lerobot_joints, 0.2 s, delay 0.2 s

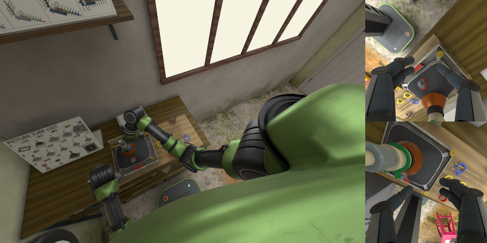R joints -32 18 97 42 -108 102, 465 100 1029, 8 4 -100, 56 -83 1, 53, tips 0 -35 145, 12 34 146, -12 35 146. L joints 1 -24 135 -24 -78 -143, 348 271 983, 0 -1 -100, 76 65 0, 46, tips 0 31 145, 12 -31 147, -12 -31 146. Torso joints 739. Base. Camera 94 -29 1730, 47 -23 -85, -43 -90 0
{"right_j1.pos": -32.0, "right_j2.pos": 18.5, "right_j3.pos": 97.5, "right_j4.pos": 41.7, "right_j5.pos": -107.6, "right_j6.pos": 101.9, "right_grip.pos": 42, "right_thumb_x.pos": 0.0, "right_thumb_y.pos": -35.4, "right_thumb_z.pos": 145.1, "right_index_x.pos": 11.5, "right_index_y.pos": 34.4, "right_index_z.pos": 146.3, "right_middle_x.pos": -11.5, "right_middle_y.pos": 34.5, "right_middle_z.pos": 146.4, "left_j1.pos": 1.2, "left_j2.pos": -24.4, "left_j3.pos": 134.7, "left_j4.pos": -24.3, "left_j5.pos": -78.5, "left_j6.pos": -142.6, "left_grip.pos": 36, "left_thumb_x.pos": 0.0, "left_thumb_y.pos": 31.5, "left_thumb_z.pos": 144.9, "left_index_x.pos": 11.5, "left_index_y.pos": -31.5, "left_index_z.pos": 146.6, "left_middle_x.pos": -11.5, "left_middle_y.pos": -30.9, "left_middle_z.pos": 146.2, "t1.pos": 738.7, "forward.pos": 0.0, "left.pos": 0.0, "turn_left.pos": 0.0}

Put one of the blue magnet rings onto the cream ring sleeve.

{"right_j1.pos": -19.6, "right_j2.pos": 10.7, "right_j3.pos": 99.6, "right_j4.pos": 38.7, "right_j5.pos": -112.4, "right_j6.pos": 69.7, "right_grip.pos": 42, "right_thumb_x.pos": 0.0, "right_thumb_y.pos": -35.6, "right_thumb_z.pos": 145.1, "right_index_x.pos": 11.5, "right_index_y.pos": 34.0, "right_index_z.pos": 146.4, "right_middle_x.pos": -11.5, "right_middle_y.pos": 34.9, "right_middle_z.pos": 146.5, "left_j1.pos": 1.2, "left_j2.pos": -24.4, "left_j3.pos": 134.7, "left_j4.pos": -24.3, "left_j5.pos": -78.5, "left_j6.pos": -142.6, "left_grip.pos": 36, "left_thumb_x.pos": 0.0, "left_thumb_y.pos": 31.5, "left_thumb_z.pos": 144.8, "left_index_x.pos": 11.5, "left_index_y.pos": -31.4, "left_index_z.pos": 146.7, "left_middle_x.pos": -11.5, "left_middle_y.pos": -31.5, "left_middle_z.pos": 146.1, "t1.pos": 738.8, "forward.pos": 0.1, "left.pos": 0.0, "turn_left.pos": 0.0}
